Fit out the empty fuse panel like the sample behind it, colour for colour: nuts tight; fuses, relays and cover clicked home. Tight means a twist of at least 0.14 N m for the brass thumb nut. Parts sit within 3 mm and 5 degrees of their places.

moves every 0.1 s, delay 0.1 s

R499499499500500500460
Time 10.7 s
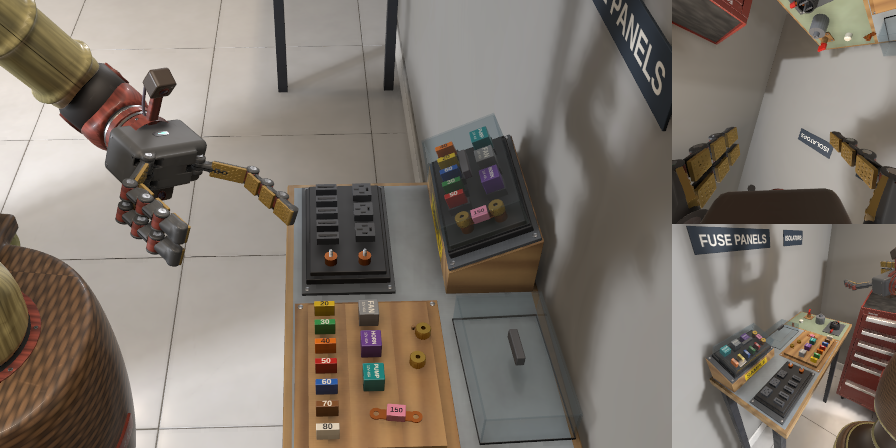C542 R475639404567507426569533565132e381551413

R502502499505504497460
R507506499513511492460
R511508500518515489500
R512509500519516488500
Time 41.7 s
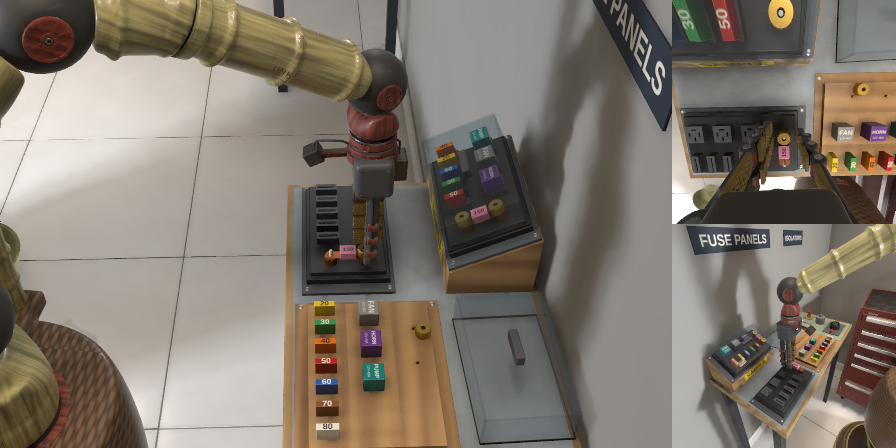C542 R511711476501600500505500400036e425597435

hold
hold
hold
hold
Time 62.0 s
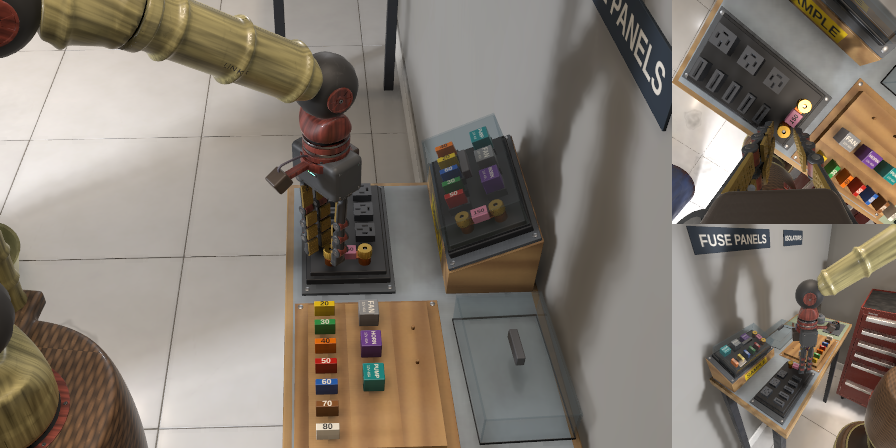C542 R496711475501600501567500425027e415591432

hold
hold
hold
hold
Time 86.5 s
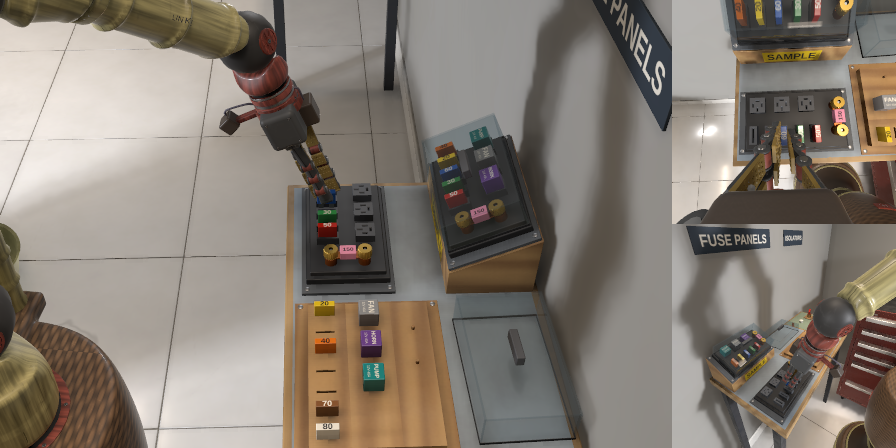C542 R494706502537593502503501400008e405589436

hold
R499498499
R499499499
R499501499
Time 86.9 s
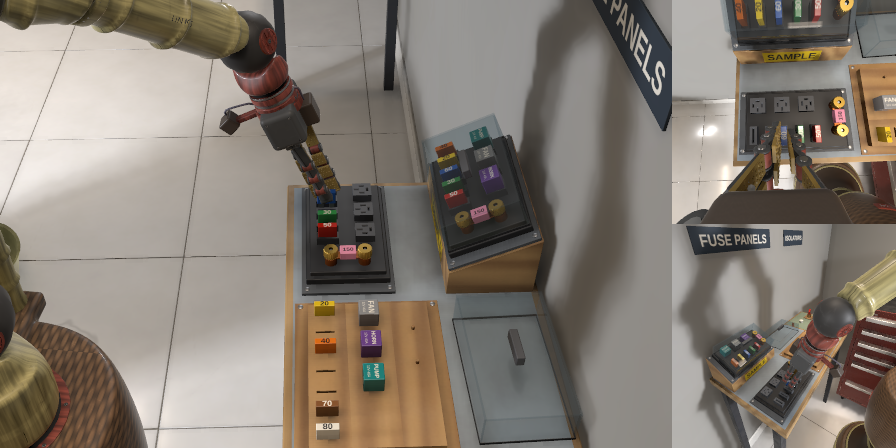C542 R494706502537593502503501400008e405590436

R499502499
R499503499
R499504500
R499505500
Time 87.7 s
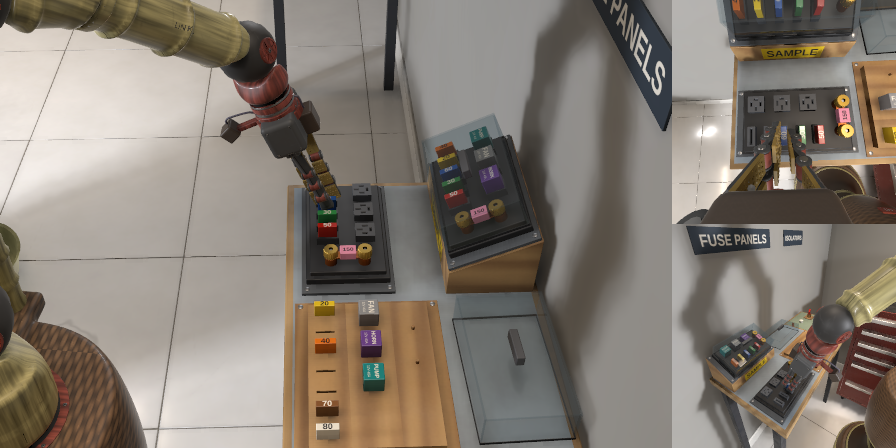C542 R494710502538593502503501400008e406591437

R499511499
R499511499
hold
R499512499
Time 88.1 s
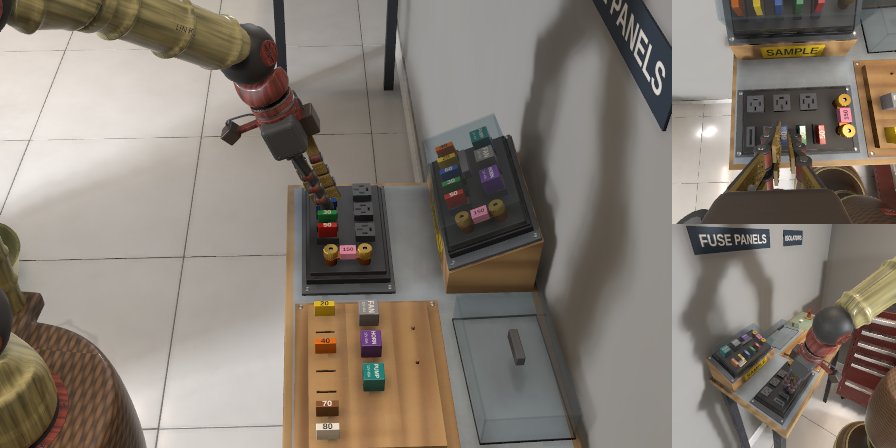C542 R494711502537593502503501400008e407592438

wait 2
R499505499
R499500499500500500510
R499499499501500500507
hold
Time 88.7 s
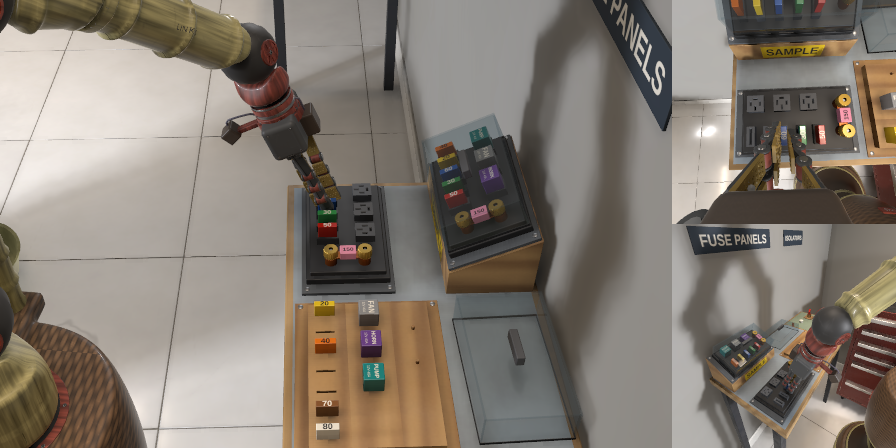C542 R494711502537593501503500400008e407592438

hold
R498498499
hold
R498495499
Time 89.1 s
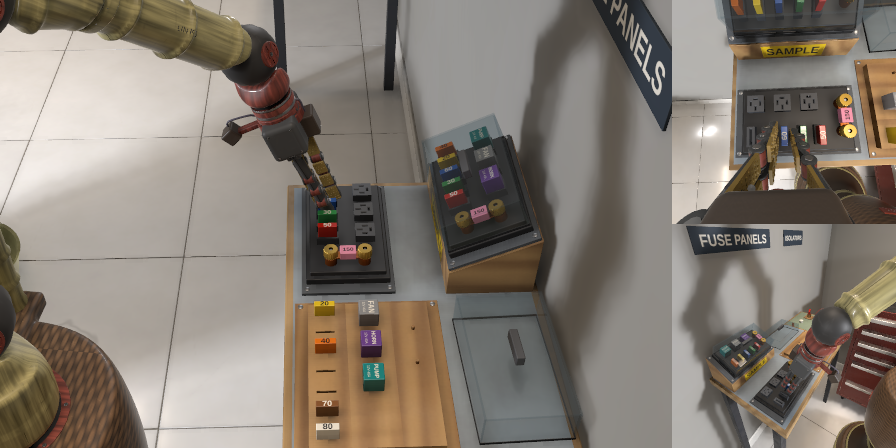C542 R494711502537593502503501400018e406591437

R495486499
R491477496500500500505
R488474483
R489479468
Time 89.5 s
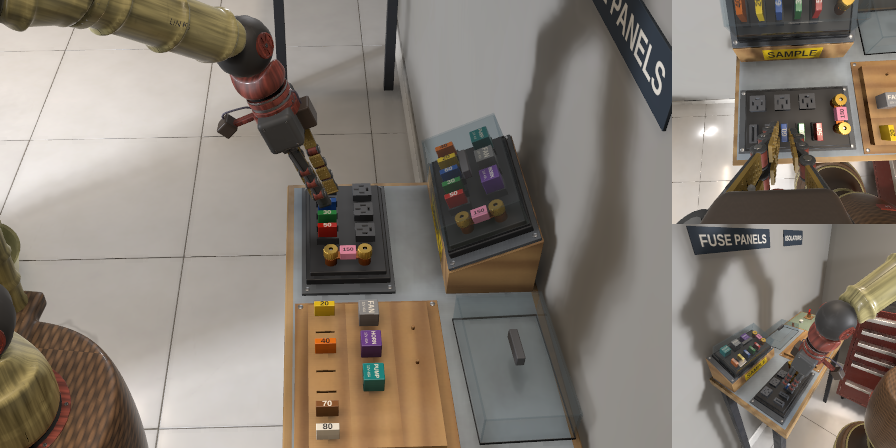C542 R493707502537593502503501400016e403590435

R492488457499500499500
R496496452
R497501450
R498502450
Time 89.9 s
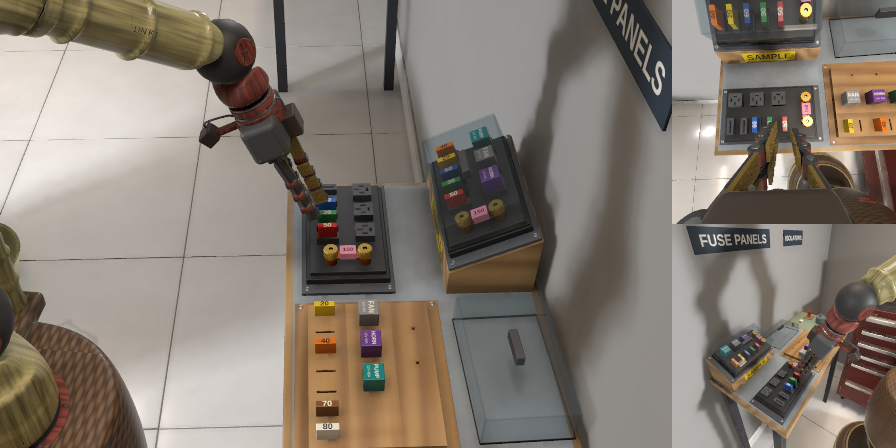C542 R489701485538592502503501400021e394587423

R498502450
R498503451499500499500
R499507456
R501511462
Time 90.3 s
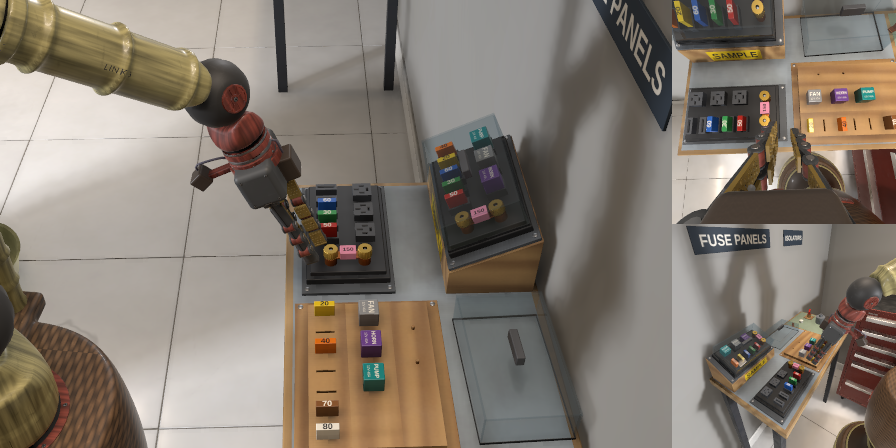C542 R489702467538592502503501400021e385586416

R504515474
R506515486
R503509495
R500502498
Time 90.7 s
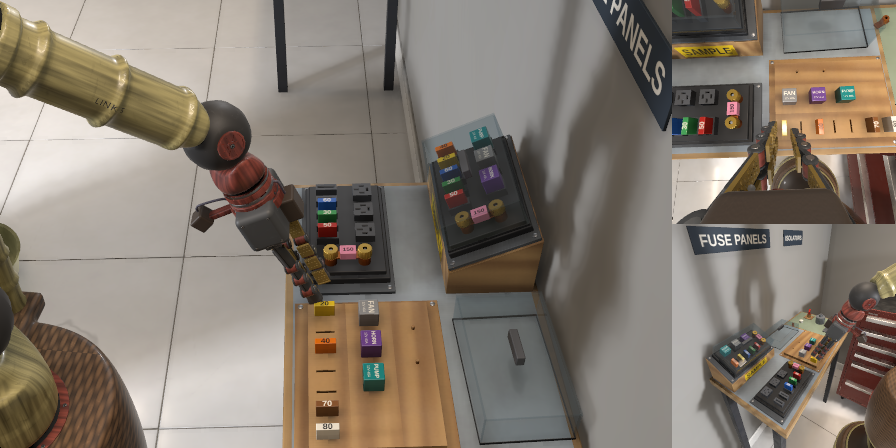C542 R491709452539592502503501400021e385586416

hold
hold
R503507500
R507515501500501500500
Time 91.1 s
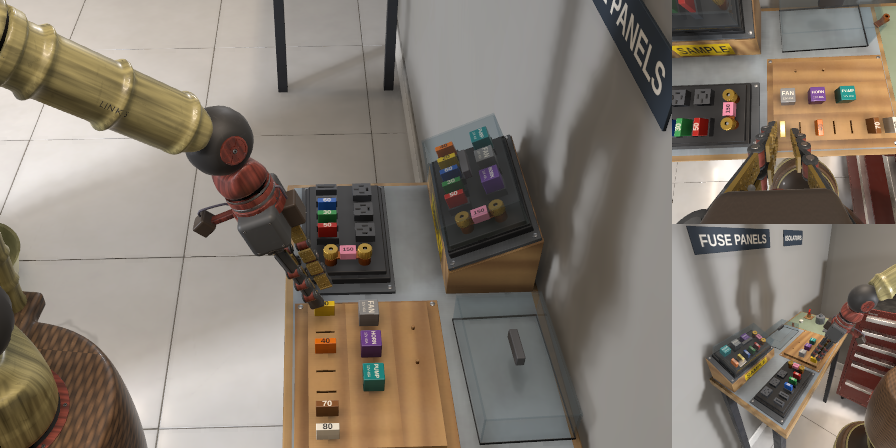C542 R491709452539592501503500400021e385587416

R507516501
R505511501
R501505500
hold
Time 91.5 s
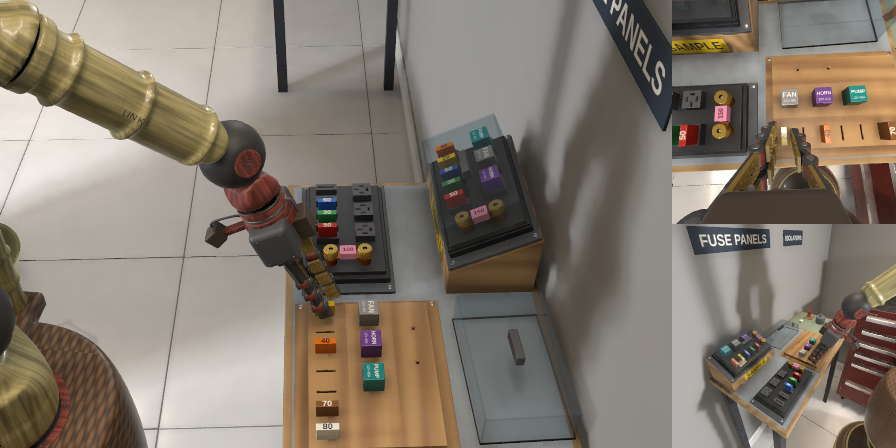C542 R494716453539592501502500400021e392588419

hold
R499498499500500500479
hold
hold
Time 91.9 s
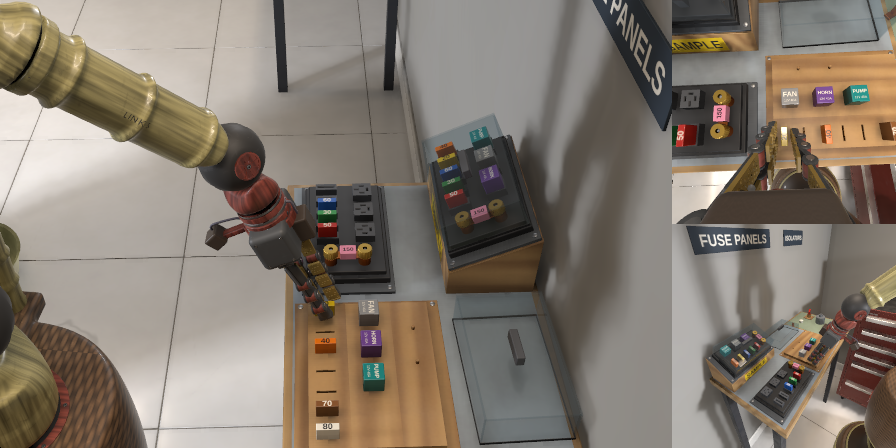C542 R494716453539592501502500400021e392588419

R499499499
hold
hold
hold
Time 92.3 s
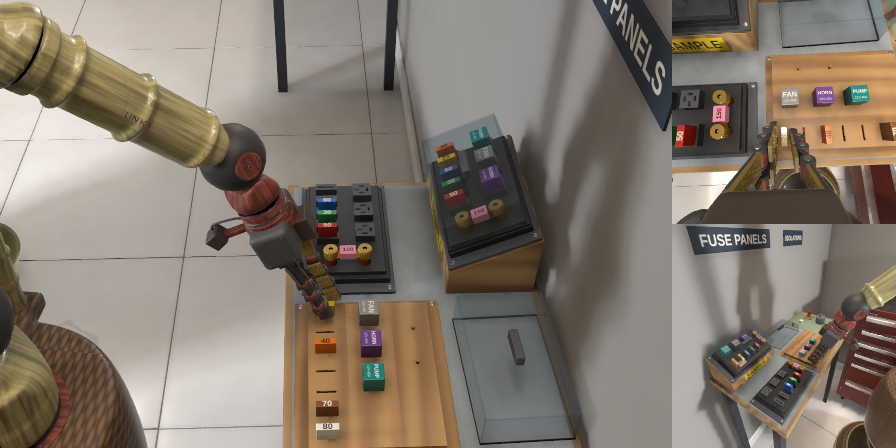C542 R494717453539592501502500400013e392588419

hold
hold
hold
hold
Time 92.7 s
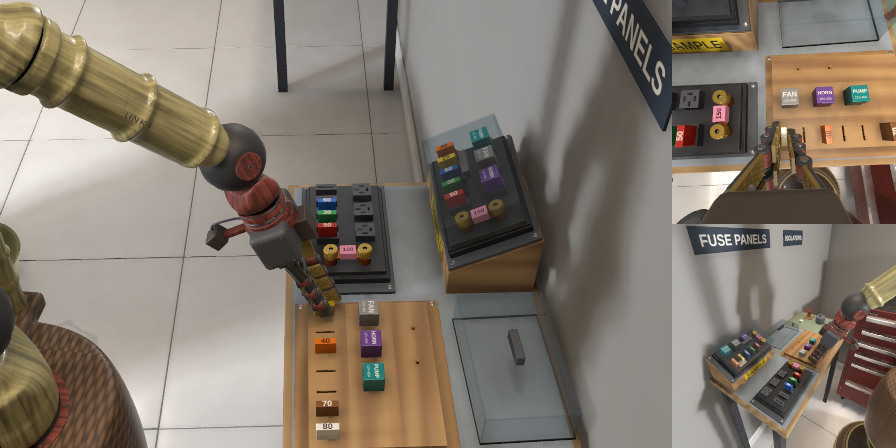C542 R494717453539592501502500400009e392588419

hold
R499496499
R499486499
R499473500
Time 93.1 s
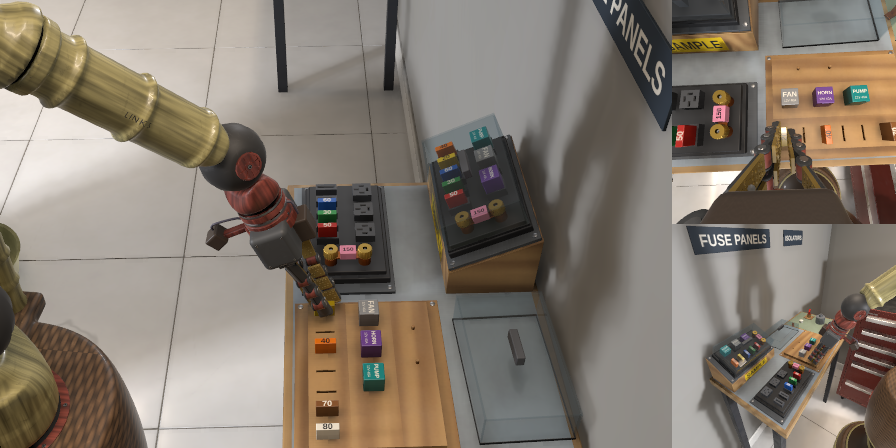C542 R494716453539592501502500400008e392588419

R499462506
R499459515
R500470531
R501484545
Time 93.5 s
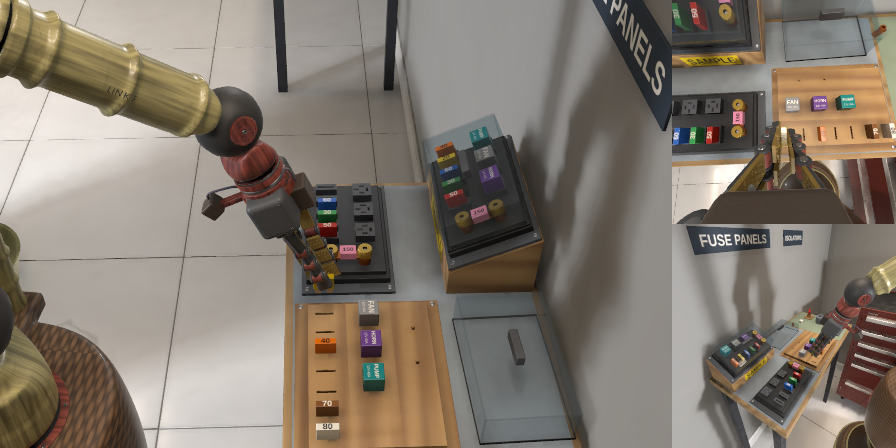C542 R494703456539592501502500400008e386586417

R500494552
R500496553501499500500
R499496552
R499495551
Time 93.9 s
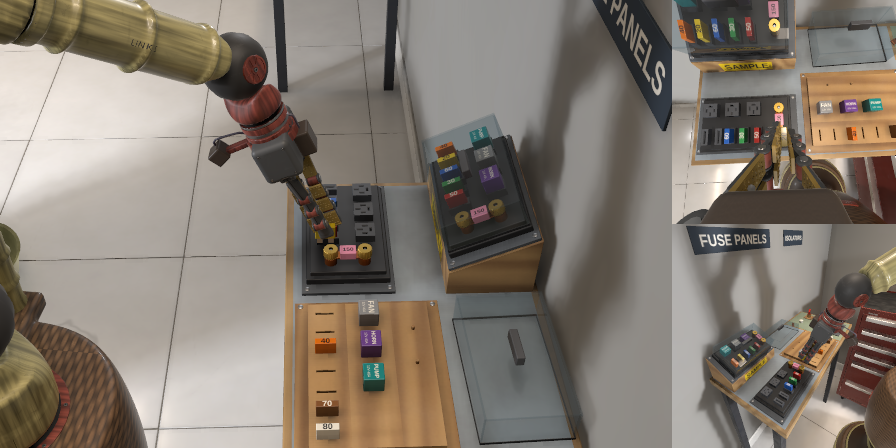C542 R494698477539592500502499400008e393586422

R499496552
R499498551
R499506544
R499514535
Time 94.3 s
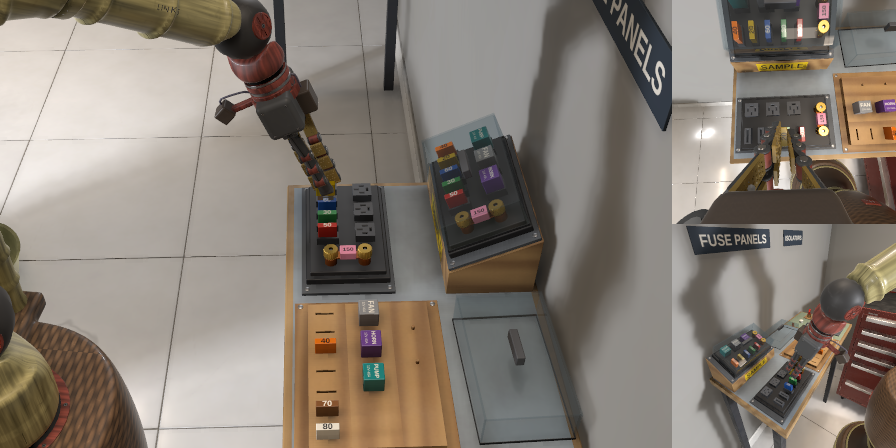C542 R494698499538592500502499400008e401587432

R499519518
R499518505
R499510498
Re500506500
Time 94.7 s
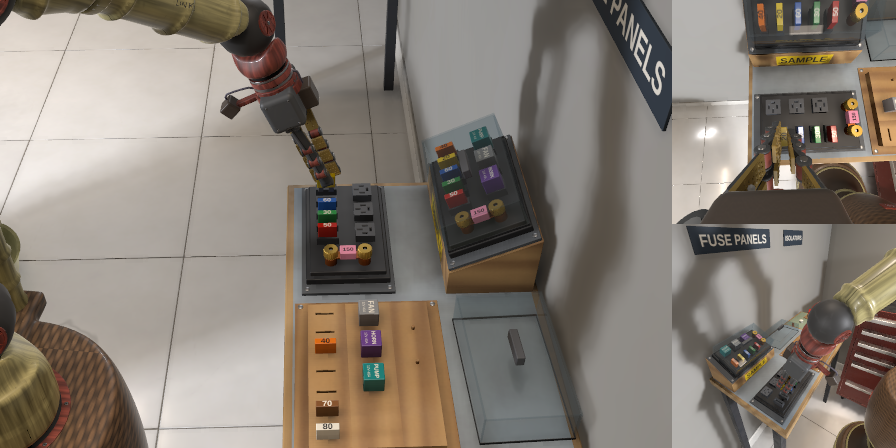C542 R494705510538592501503500400008e407591440

R499498499501500500500
hold
hold
R498500499
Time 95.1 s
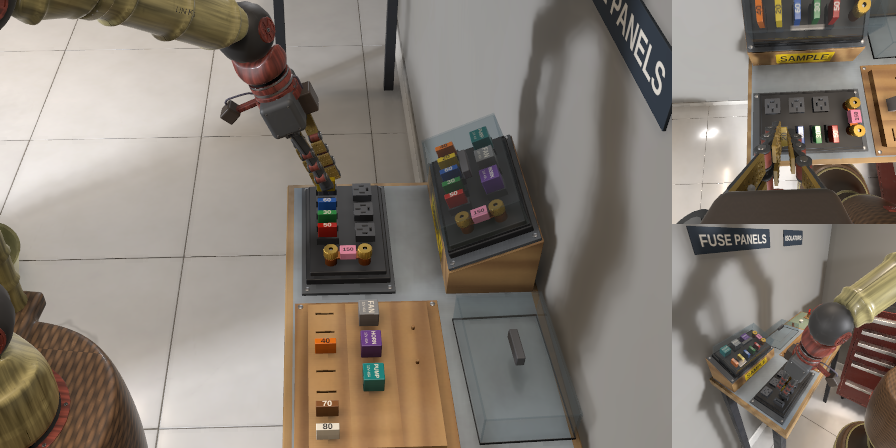C542 R494706509538592502503501400008e406591439

R498501499
R498503499
R498504499
R499505499
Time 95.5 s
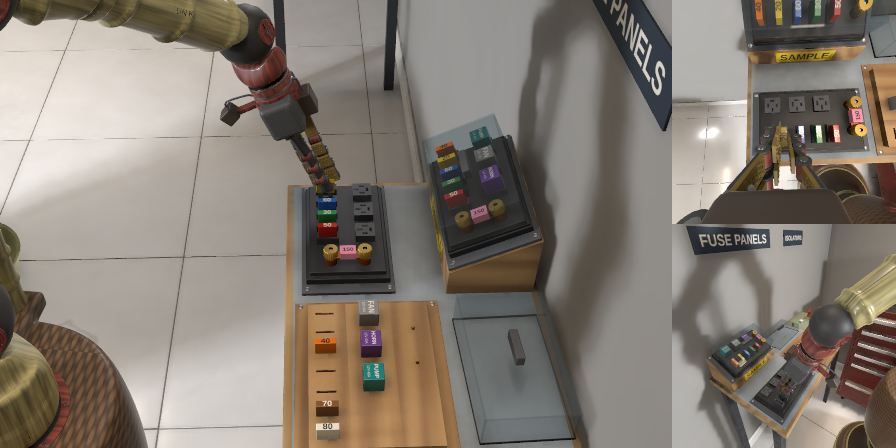C542 R494707509538592502503501400008e407592440

R499506499
R498510499
R498514499
R498516499
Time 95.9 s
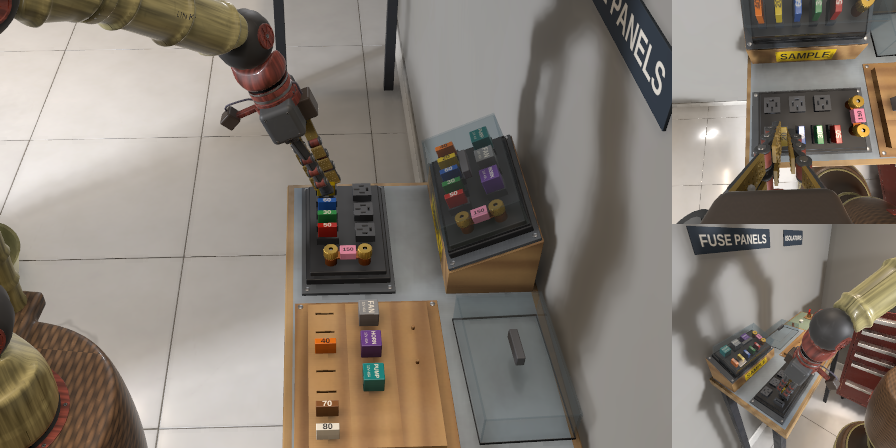C542 R494708509539592502503501400008e407592440

R498512499
R498511499500499501500
hold
R498511499
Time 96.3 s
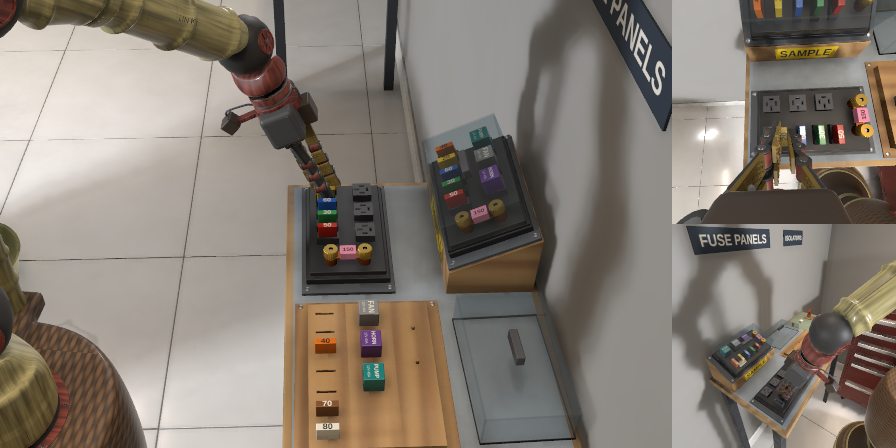C542 R494710509539592502503501400008e408593441

R498511499500500501500
hold
hold
R498505499
R498500499500500501510
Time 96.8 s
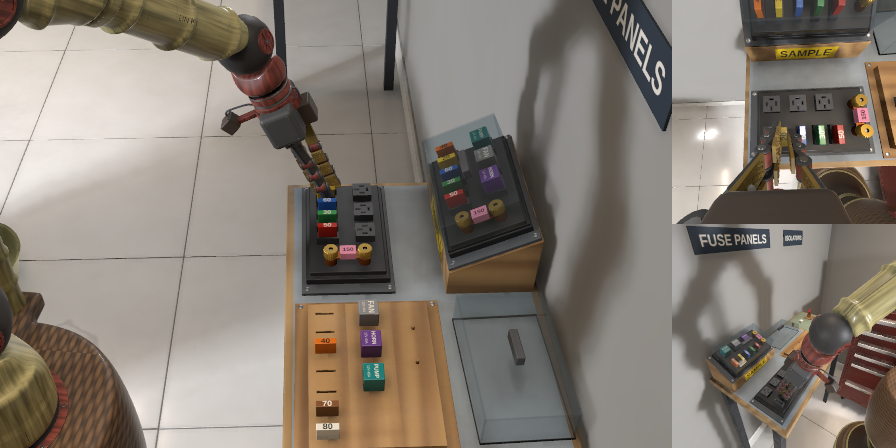C542 R494710509539592502503501400008e408593442

R498499499500500501507
hold
hold
hold
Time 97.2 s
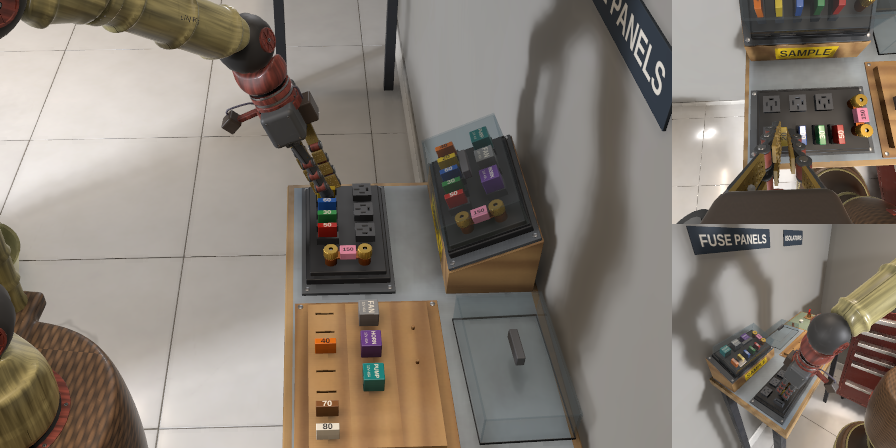C542 R494711509539592501503500400008e408593441

hold
R498496498
R494486498
R490476496501500500505
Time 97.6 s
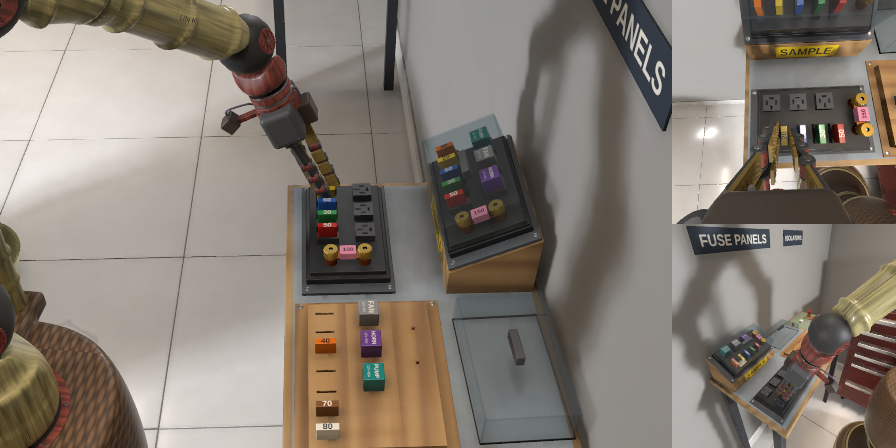C542 R494711509538592502503500400016e408593441

R489473483
R489478466500500500500
R493488455
R497496451
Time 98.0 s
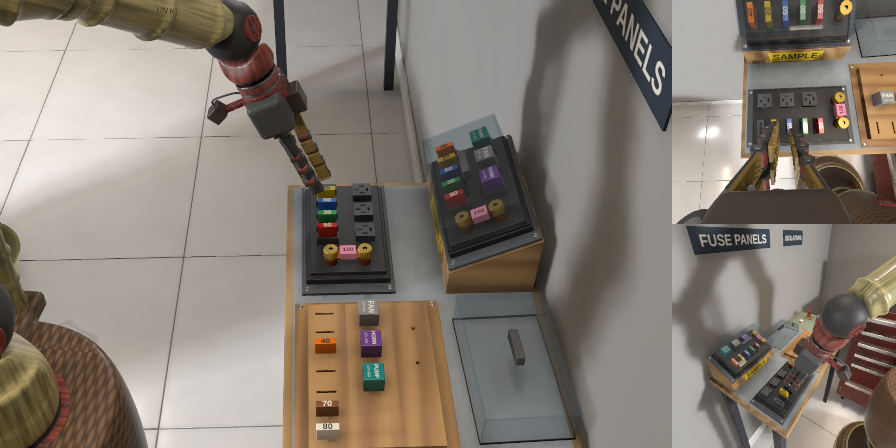C542 R490701502539592502503501400017e400588432

R499501449
R499501449
R498500449
R498500449499501500500
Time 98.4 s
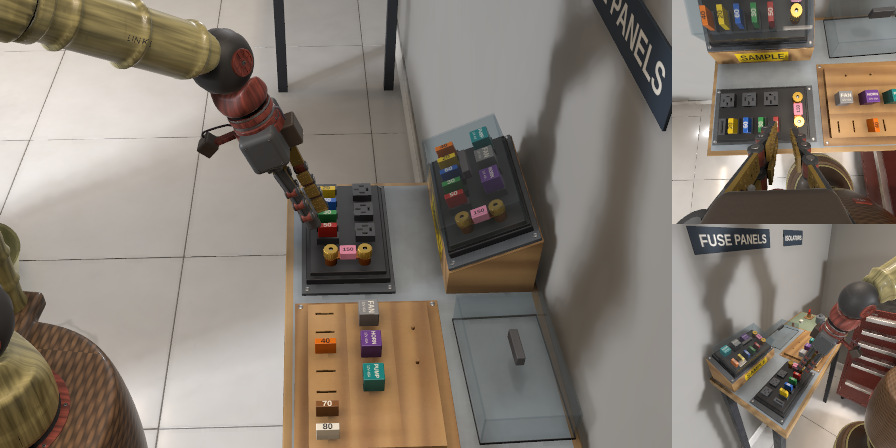C542 R489701481539592503503502400021e392587421

R498500449
R499501450
R499501449
R499502449
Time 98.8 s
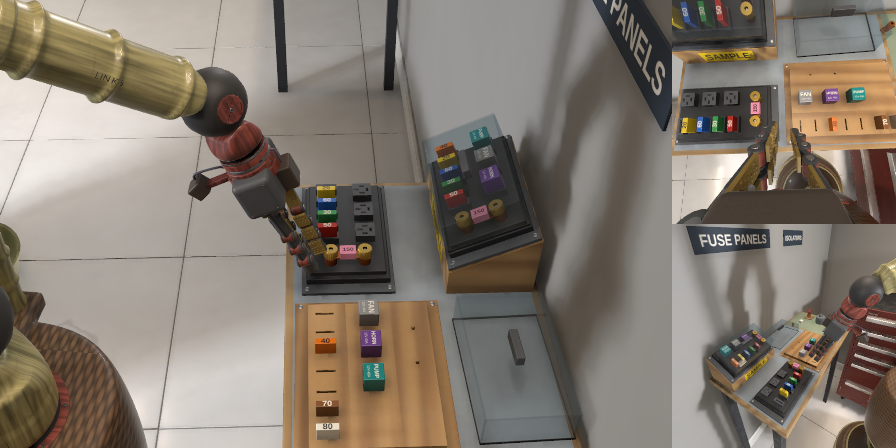C542 R489702462539592502503501400021e383586415

R501505453
R503510460
R505514473
R506515485
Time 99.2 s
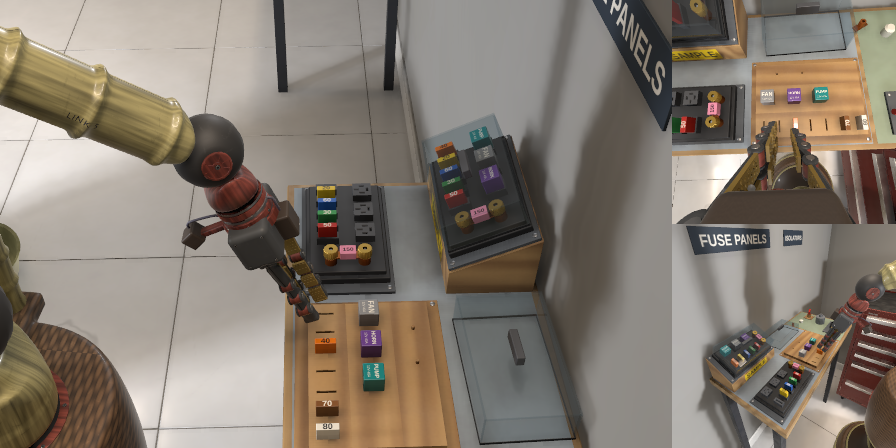C542 R489704441539592502503501400021e378586414

R504509494
R500502498
hold
Re501504499
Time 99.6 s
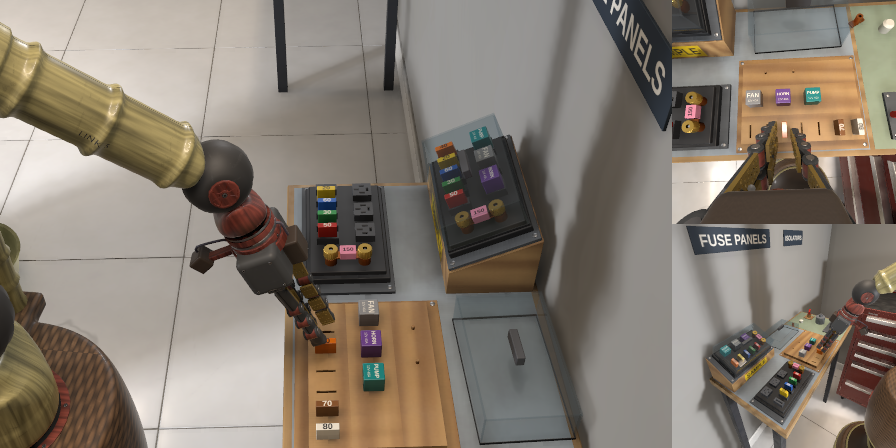C542 R492710436539592501503500400021e381586415

hold
R500499499
R500500499
R503507499
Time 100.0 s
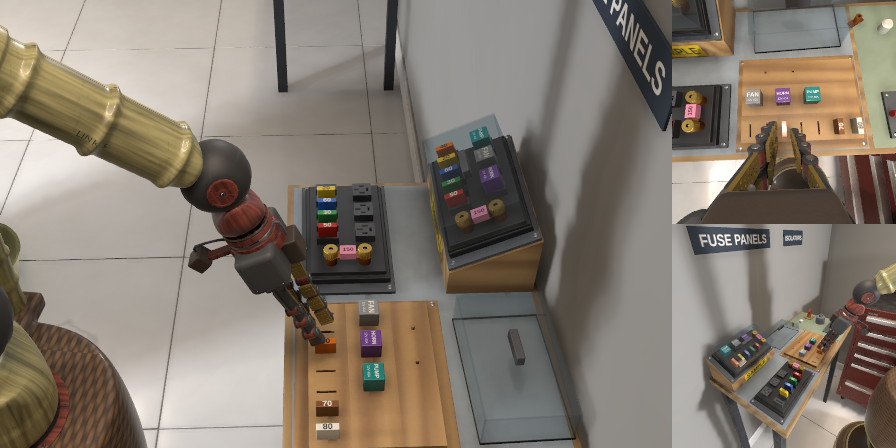C542 R491709436539592501502500400021e381587415

R506514499
R506515499
R505511499
R501506499
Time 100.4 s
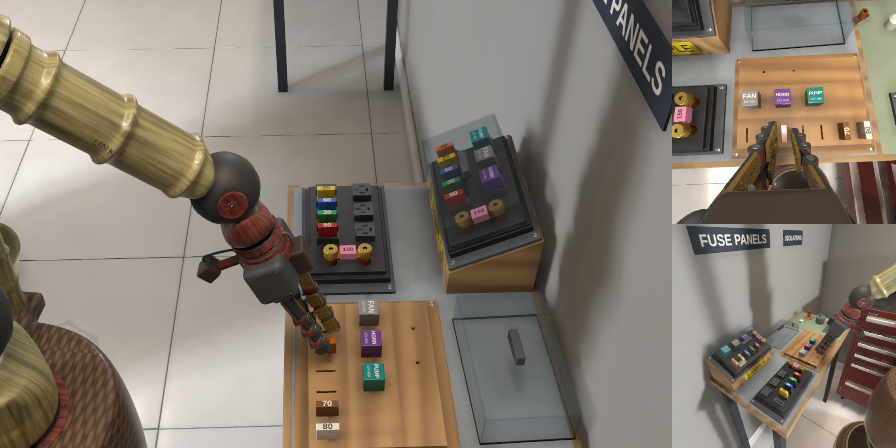C542 R494715436539592501502500400021e387587416

R499501499500500500500
hold
R499498499500500500479
hold
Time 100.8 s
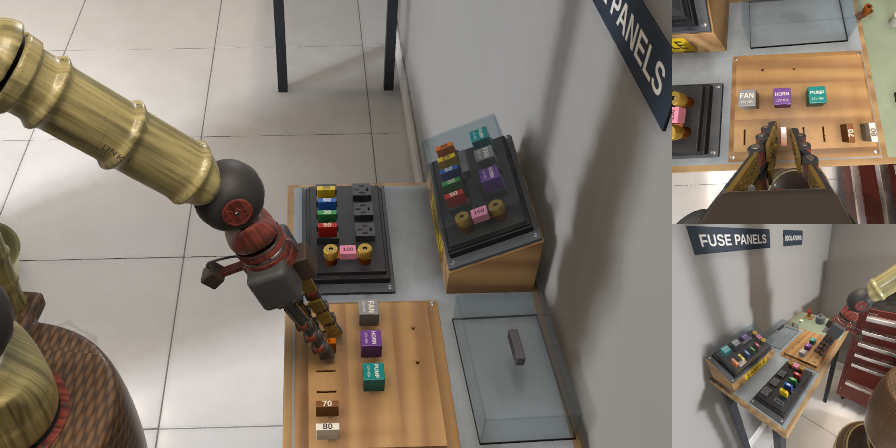C542 R494717436538592501502500400021e389588417

hold
hold
hold
hold
hold
